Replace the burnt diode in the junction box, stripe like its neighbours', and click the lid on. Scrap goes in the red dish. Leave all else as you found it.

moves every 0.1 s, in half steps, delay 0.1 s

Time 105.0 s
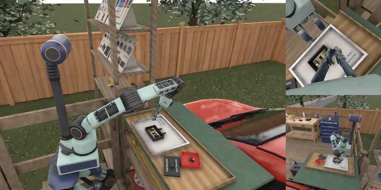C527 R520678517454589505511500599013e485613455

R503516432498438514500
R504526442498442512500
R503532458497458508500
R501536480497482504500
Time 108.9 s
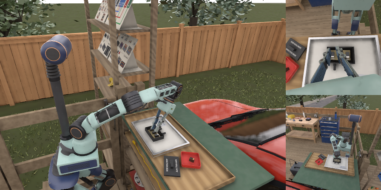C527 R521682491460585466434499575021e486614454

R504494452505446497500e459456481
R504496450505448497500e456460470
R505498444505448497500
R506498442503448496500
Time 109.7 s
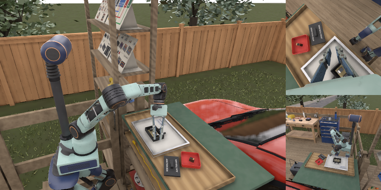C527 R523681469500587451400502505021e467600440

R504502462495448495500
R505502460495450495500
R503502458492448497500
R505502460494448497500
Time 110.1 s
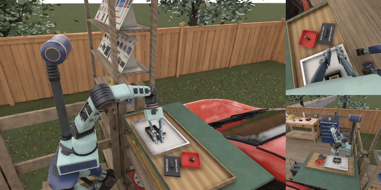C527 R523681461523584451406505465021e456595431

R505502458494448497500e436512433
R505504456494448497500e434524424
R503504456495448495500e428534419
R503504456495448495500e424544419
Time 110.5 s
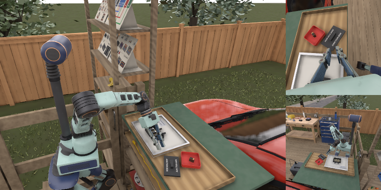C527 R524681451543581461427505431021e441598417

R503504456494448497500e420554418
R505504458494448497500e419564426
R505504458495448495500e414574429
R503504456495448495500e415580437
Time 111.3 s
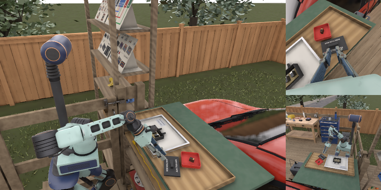C527 R526682435565576492488500401021e409623390

hold
hold
hold
hold
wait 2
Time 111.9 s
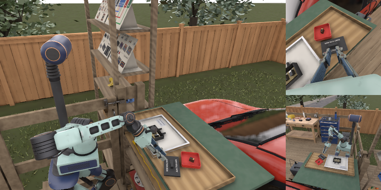C527 R526682435565576493489500401021e408625389

R512506500500498500539
R524514500
R529516499
R527516498
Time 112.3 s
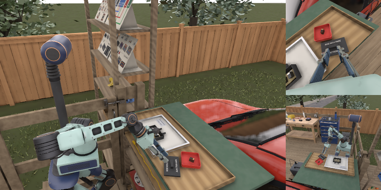C527 R529684434565576494490500400037e410625389

R525518498
R525520498e529510497
R523522498e527512496
R521522497500500500500e525512496
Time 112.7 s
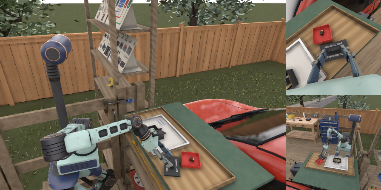C527 R535689434565576494490500400060e416626388

R518520499e523510498
R516520499e520508499
R510512500e509506497
Re502504498
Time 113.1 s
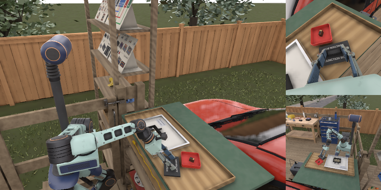C527 R538693434565576494490500400060e421628388

hold
hold
R498500500500500500460
R500500500500500500460
R500498500500500500460
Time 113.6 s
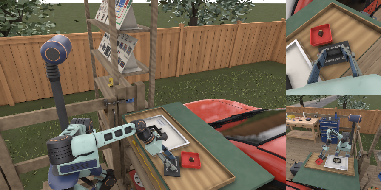C527 R538693434565576494490500400057e422629387

R500500500500500500460
R500500500500500500490
R500500500500500500490
R500496500500500500490
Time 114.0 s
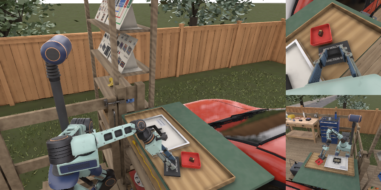C527 R538693434565576494490500400049e422629388

R500476500
R499456504
R491444527500494502500e494478509
R485444556500486500500e500480510
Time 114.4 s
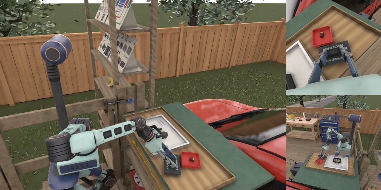C527 R538688434565576494490500400049e421626389

R478464582500480500500e509484510
R474486597500478500500e517488509
R471496603500478500500e525490508
R471500605500476500500e531490509
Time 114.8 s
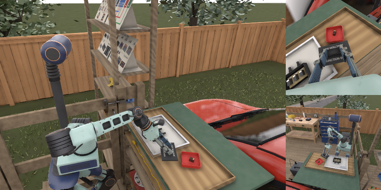C527 R534680450565576502503500400049e422622391

R473504601502476500500e535492510
R471508601502476500500e538494512
R471510603500474500500e546492516
R472512599500474500500e550492518
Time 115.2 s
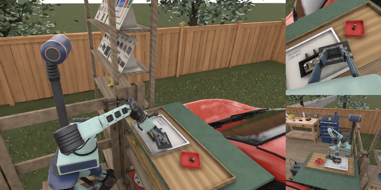C527 R527681473564576513520500402049e430620393

R474512593502476502500e549492520
R476512581502480500500e545494522
R482510562502486500500e536496518
R490506539502490500500e522496512
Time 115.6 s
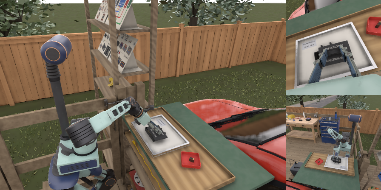C527 R522683493560576524537500407049e441617398

R495502517e512500504
Re504502501
hold
hold
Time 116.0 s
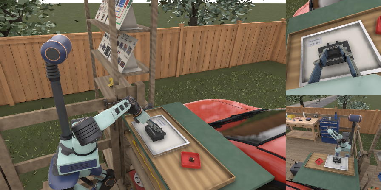C527 R520684499559576527541500409049e444617400

hold
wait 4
R494500499
R490500498
R492504499
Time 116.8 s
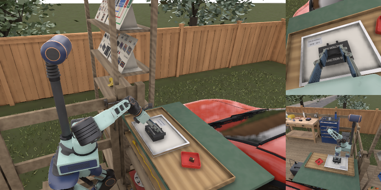C527 R520684498559576527541500409049e444617400

R498508502
R500512502
R500512500
R498514498
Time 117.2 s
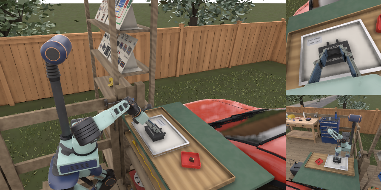C527 R519686498559576527541500409049e443617400

R498518500
R496526497e508508499
R496532497e510510500
R496532497e512508504
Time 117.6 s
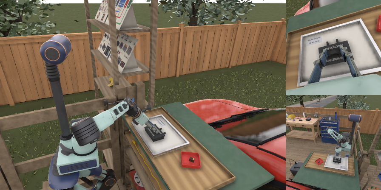C527 R519687498560575527541500409049e444617399

R498530498e512504504
R498522498e509502506
R500514498e505498505
R500506500e507496507
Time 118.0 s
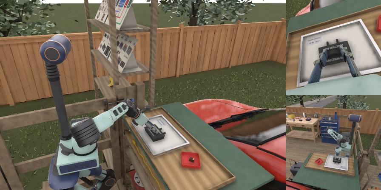C527 R519687498561574528541500409049e443618399

R500500500e503494507
R500498500e503496505
Re502498502
hold
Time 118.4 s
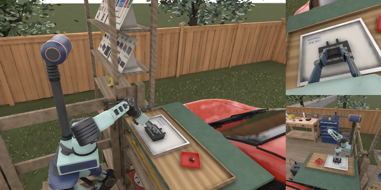C527 R519687498559576527541500409049e444617400

hold
R500498500500500500529
hold
hold
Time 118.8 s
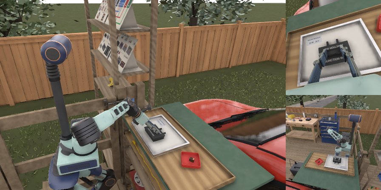C527 R519687498560576527541500409056e444617400

hold
hold
hold
R500488500
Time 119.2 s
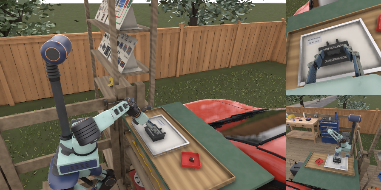C527 R519687498559576527541500409078e444617400

R500466500
R496440497e480492499
R491420494498502502500e478492496
R485408493e476492496
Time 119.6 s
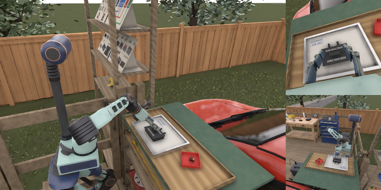C527 R518677498559576527541500409078e441616399

R483410495e479494494
R485424493
R490450496
R494470497
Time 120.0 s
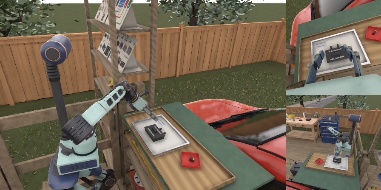C527 R515659497559576526540500408078e436614399

hold
R500498500
hold
hold
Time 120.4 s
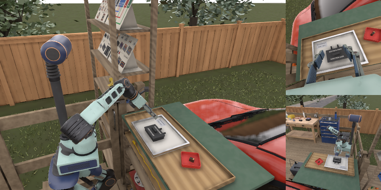C527 R514657496559576526540500408078e435613399

hold
hold
hold
hold
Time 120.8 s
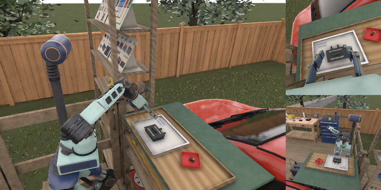C527 R514657496559576526540500408078e435613399

hold
hold
hold
hold
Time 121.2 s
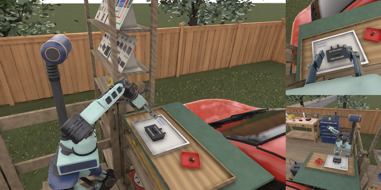C527 R514657496559576526540500408078e435613399

done
